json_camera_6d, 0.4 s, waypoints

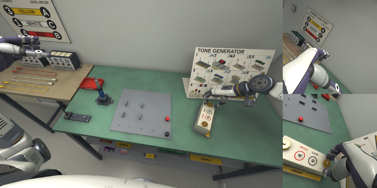R 373 50 632, 1 65 76, -78 -48 41, 33, tips 15 23 124, 24 71 125, 7 71 125, -10 40 65, -22 39 58. L -335 -156 392, 67 -29 68, 69 59 -42, 96, tips 15 12 123, 21 -106 124, 4 -106 125, -13 -107 122, -28 -104 102. Base. Camera 1446, 0 -65 -76
{"right": {"position": [0.373, 0.050, 0.632], "rotation": [-0.629, 0.596, -0.499, -0.778, -0.478, 0.409], "gripper": 0.033, "thumb": [0.015, 0.023, 0.124], "index": [0.024, 0.071, 0.125], "middle": [0.007, 0.071, 0.125], "ring": [-0.010, 0.040, 0.065], "little": [-0.022, 0.039, 0.058]}, "left": {"position": [-0.335, -0.156, 0.392], "rotation": [0.282, -0.751, -0.597, 0.689, 0.592, -0.418], "gripper": 0.096, "thumb": [0.015, 0.012, 0.123], "index": [0.021, -0.106, 0.124], "middle": [0.004, -0.106, 0.125], "ring": [-0.013, -0.107, 0.122], "little": [-0.028, -0.104, 0.102]}, "base": [0.000, 0.000, 0.000]}

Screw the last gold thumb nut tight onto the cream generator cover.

{"right": {"position": [0.373, 0.051, 0.633], "rotation": [0.108, 0.760, -0.641, -0.994, 0.085, -0.066], "gripper": 0.033, "thumb": [0.015, 0.023, 0.125], "index": [0.024, 0.071, 0.126], "middle": [0.007, 0.071, 0.125], "ring": [-0.010, 0.040, 0.066], "little": [-0.022, 0.039, 0.059]}, "left": {"position": [-0.335, -0.156, 0.392], "rotation": [0.282, -0.751, -0.597, 0.689, 0.592, -0.418], "gripper": 0.096, "thumb": [0.015, 0.012, 0.123], "index": [0.021, -0.106, 0.124], "middle": [0.004, -0.106, 0.125], "ring": [-0.013, -0.107, 0.122], "little": [-0.028, -0.104, 0.102]}, "base": [0.000, 0.000, 0.000]}
